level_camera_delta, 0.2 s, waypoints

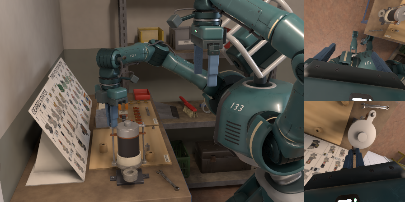R -132 416 1038, 0 100 0, 69 0 -73, 9. L 127 208 825, 0 100 0, -14 0 99, 110. Base. Camera 625, 0 32 95, 100 1 0

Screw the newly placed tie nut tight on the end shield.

R499501499500553500497 L499500500 B500500500
